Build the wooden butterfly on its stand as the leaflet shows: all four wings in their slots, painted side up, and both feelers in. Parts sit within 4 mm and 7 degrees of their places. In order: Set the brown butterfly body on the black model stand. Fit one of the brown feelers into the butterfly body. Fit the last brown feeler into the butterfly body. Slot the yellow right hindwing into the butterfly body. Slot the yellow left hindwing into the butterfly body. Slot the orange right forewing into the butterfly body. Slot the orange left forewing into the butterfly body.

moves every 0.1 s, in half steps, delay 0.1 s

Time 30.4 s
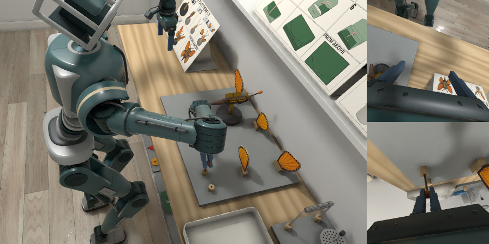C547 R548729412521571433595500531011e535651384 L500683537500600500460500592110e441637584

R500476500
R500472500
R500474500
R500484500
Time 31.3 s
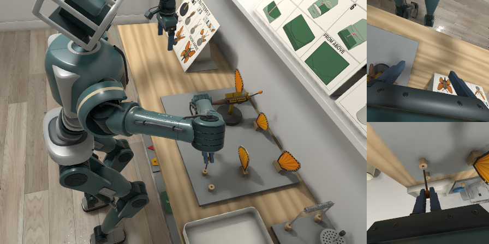C547 R548722413522571433595500531011e534648383 L500683537500600500460500592110e441637584

R559460532497484512500
R576448540495480513500
R586442546494476516500
R589440549494474516500
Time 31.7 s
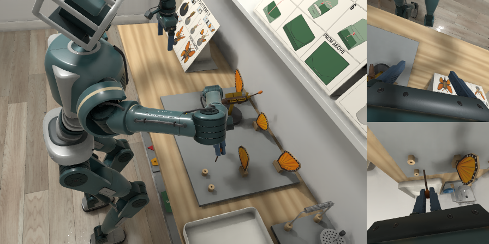C547 R560714419523571434591509541011e534645387 L500683537500600500460500592110e441637584

R586440546494476516500
R580444544495478513500e502478552
R563458535496482511500
R544470524497486508500
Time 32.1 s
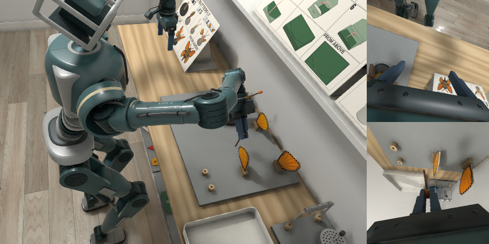C547 R579702429526572435580521555011e536640398 L500683537500600500460500592110e441637584

R523486511497492504500
R508496503
hold
hold
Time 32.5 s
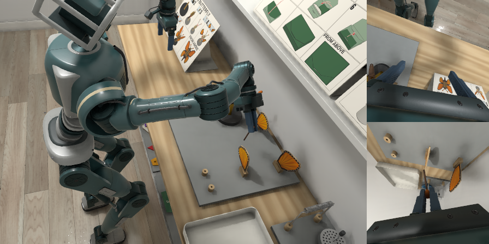C547 R585698432527571435576525560011e536639403 L500683537500600500460500592110e441637584

B500501505
B503504518
B506509536
B509513551
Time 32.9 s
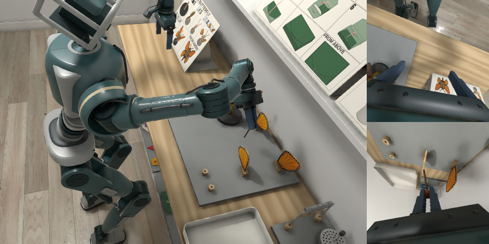C547 R586698438530571437574525563011e537639405 L497683540500600500457500590110e439637585

B510515559
B510515559
R499500498 B508514551
B506510537
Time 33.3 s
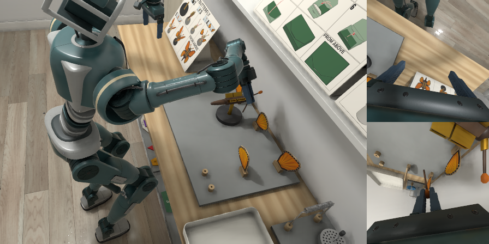C547 R588698474540571442562525574011e546639432 L483683559500600500442500581110e418637592

B503504519
hold
hold
hold
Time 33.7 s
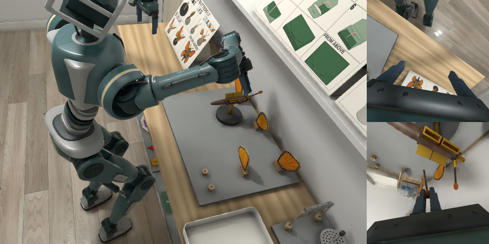C547 R587698483543571445558525577011e548639443 L478683563500600500438500578110e410637594

hold
hold
hold
R508492516497492504500
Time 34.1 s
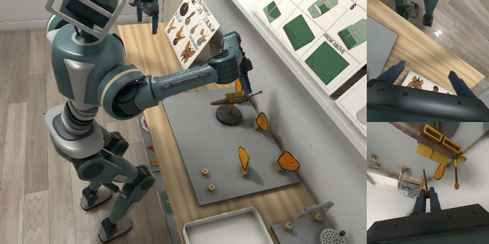C547 R587698483543571445558525577011e548639442 L478683563500600500438500578110e410637594

R517482536493484510500
R526472561489476514500
R535466579484468518500
R540478590483462521500
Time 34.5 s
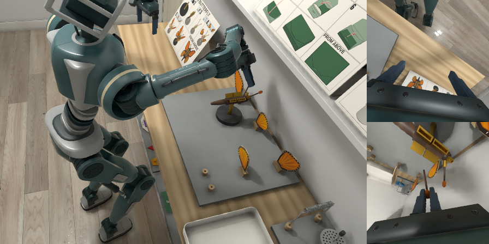C547 R593692495545571446541537583011e545640454 L478683563500600500438500578110e410637594

R542496595482458522500
R539522583479458521500
R531542567480460518500
R516546534488470512500
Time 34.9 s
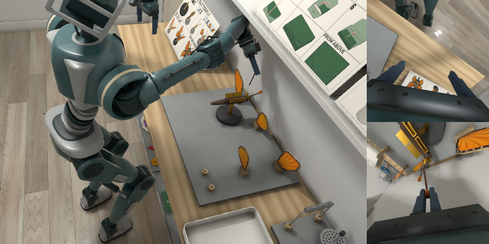C547 R600694512548571449512552584011e540646471 L478683563500600500438500578110e410637594

R502538504494484505500
R498520490
hold
hold
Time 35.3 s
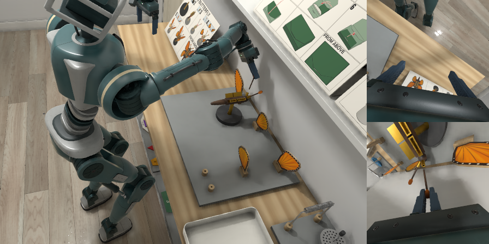C547 R601701513550571451501557582011e539651474 L478683563500600500438500578110e410637594

R498508496
R497514495
R499512494
R497508495
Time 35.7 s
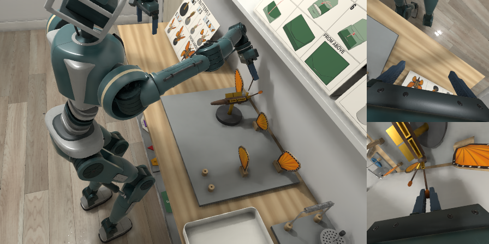C547 R601702513550571451501556583011e540651473 L478683563500600500438500578110e410637594

R497508495
R497508493
R497510493
R497510493
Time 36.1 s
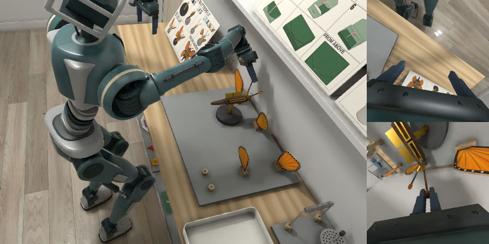C547 R600704511550571451501556583011e541651471 L478683563500600500438500578110e410637594

R497510493500498500500
R497508495
R498506496
hold
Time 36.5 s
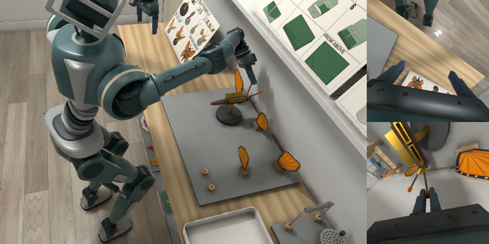C547 R599706510551571451500556583011e542651469 L478683563500600500438500578110e410637594

hold
hold
R500500500500500500518
hold
hold
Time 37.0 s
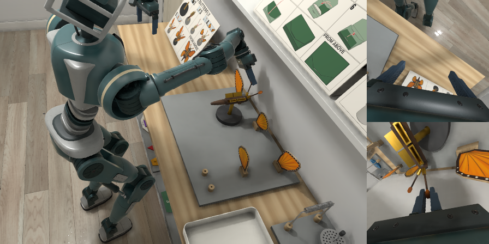C547 R599706510551571451500556583017e543651469 L478683563500600500438500578110e410637594

hold
hold
hold
R503492507
R508474518
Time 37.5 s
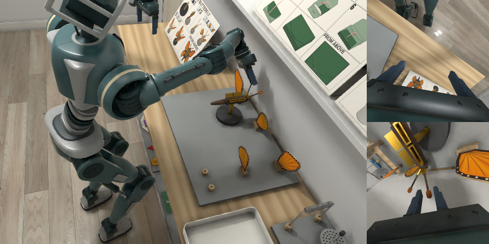C547 R599706510551571451500556583029e543651469 L478683563500600500438500578110e410637594

R498460519509506500500
R476454509527516501500
R455462484540528501500
R438478456546534503500
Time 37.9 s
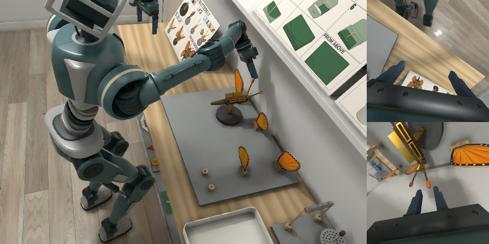C547 R598699513548575455505549587029e542648469 L478683564500600500438500578110e410637594

R431492437549540506506
R437500426551546509500
R453508423550548512500e520500363
R479516426548552517500e510514370
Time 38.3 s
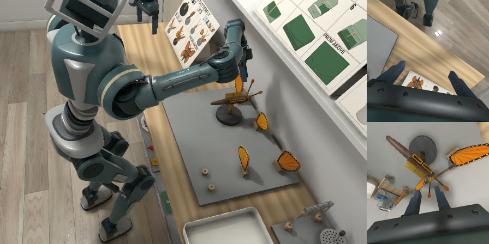C547 R583696499533591477535511593035e549640434 L478683563500600499438500578110e410637594

R504520432545554521500
R533526438544554524500
R557530447541554527500
R580534458536552530500
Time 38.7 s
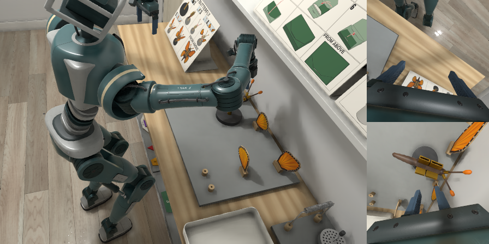C547 R584700486516599498565491576035e549646417 L478683563500600499438500578110e410637594

R591540473531550529500
R592546484527546529500
R579548490522538527500
R547546498513524518500
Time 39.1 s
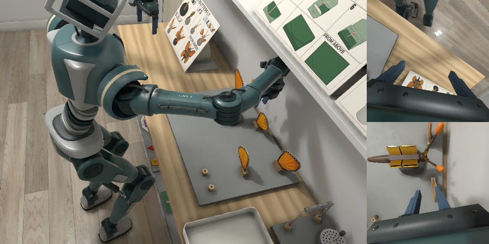C547 R603708479497598520590494543035e551655415 L478683563500600500438500578110e410637594

R519540502506512508500
R504522503
hold
R500500500500500500500
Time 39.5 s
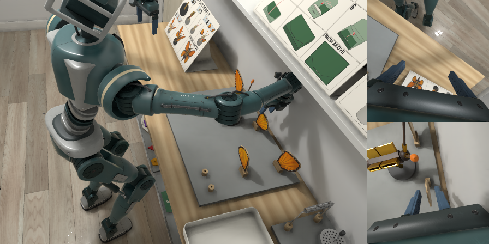C547 R609716479491596527595500531035e552660420 L478683563500600500438500578110e410637594

hold
hold
R497524499499500498500
R494548496498500496500
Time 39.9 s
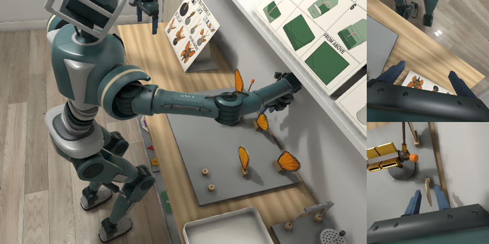C547 R609716479491596527595500531035e552660420 L478683563500600500438500578110e410637594

R496560495
R499562498
R500552500
R500536500e502508508
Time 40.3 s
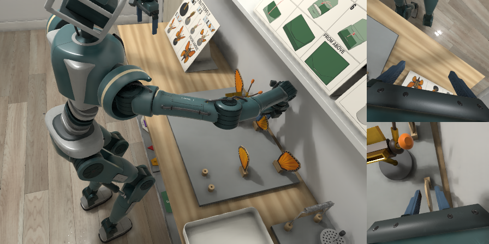C547 R608728478492596527595499531035e552665419 L478683563500600500438500578110e410637594

R500518500
hold
hold
R502500499500500500466
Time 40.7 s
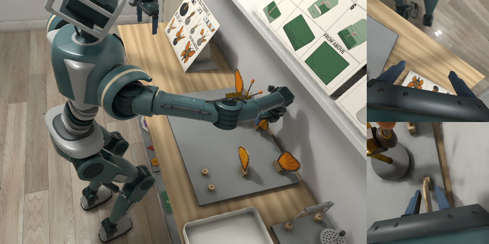C547 R608733478492596527595499531035e553666420 L478683563500600500438500578110e410637594

hold
hold
R498500501
hold
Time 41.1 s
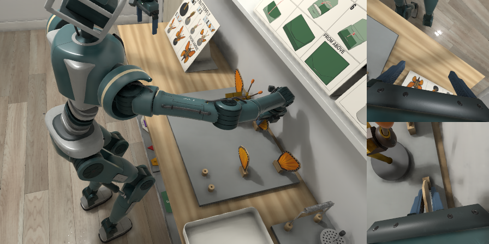C547 R608733478492596527595499531009e553666420 L478683563500600500438500578110e410637594

hold
hold
R500496500
R500490500
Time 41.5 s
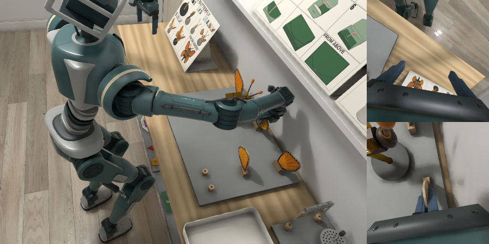C547 R608733478492596527595499531004e553666420 L478683563500600500438500578110e410637594

R500480500
R500474500
R500472500
R500472500
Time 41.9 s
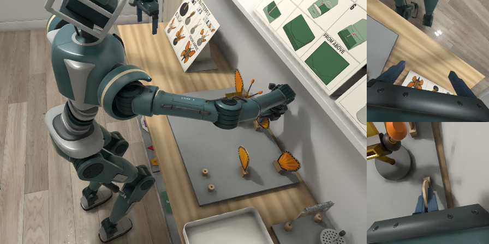C547 R608729478492596527595499531004e552664419 L478683563500600500438500578110e410637594

R500482500
hold
hold
R493494499502512504500
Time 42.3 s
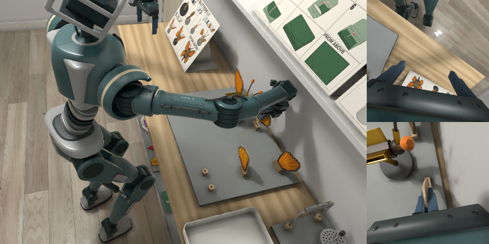C547 R608726478492596527595499531004e552663419 L478683563500600500438500578110e410637594

R481486498505526506500
R469474495510542513500
R459466493515554517500
R453460493517560523500
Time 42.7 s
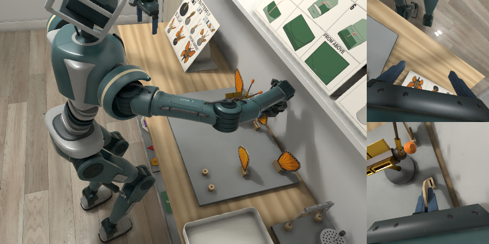C547 R603722477493594534600504508004e549661408 L478683563500600500438500578110e410637594

R448458493517564527500
R447458491516564530500
R447458491518562534500
R450460492519560535500
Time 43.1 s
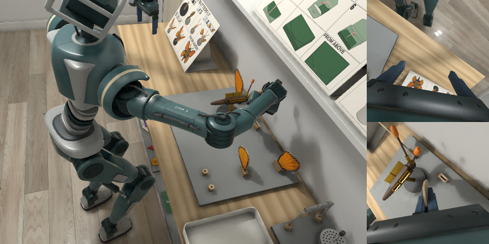C547 R592713476495587549590525463004e542661392 L478683563500600499438500578110e410637594

R451462494518560538500
R453464498519558540500
R456468501519554542500
R462480504519550540500
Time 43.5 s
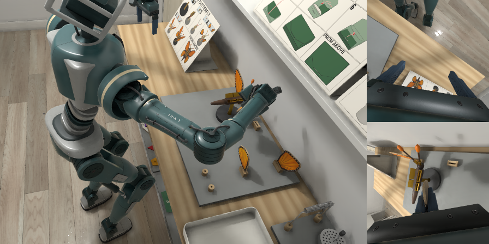C547 R582704475497578563555554436004e534664381 L478683563500600500438500578110e410637594

R471490509515542537500
R480504514509526524500
R491516518505512511500
R497514512
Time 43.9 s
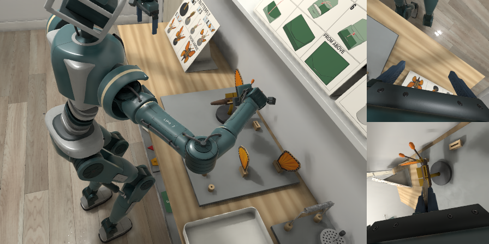C547 R576703477499570571524569432004e532666378 L478683563500600500438500578110e410637594

R498506505501502502500
hold
R499500498
R500500500
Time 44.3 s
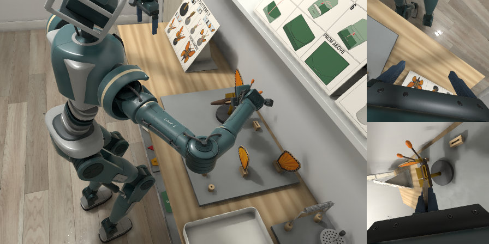C547 R575704479499570572522570432004e532666378 L478683563500600500438500578110e410637594

R497504504
R493508510501498497500
R493510510
R497508508
